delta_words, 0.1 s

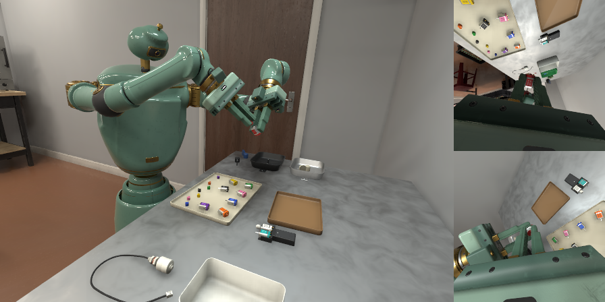R 64 107 625, 75 66 -5, -58 61 -54, 9. L 91 132 639, -28 73 -62, 62 -36 -70, 19. Camera 358, 1 30 95, 100 -4 0

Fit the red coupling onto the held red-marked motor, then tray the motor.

R right 2 down 3 close 9 L close 19
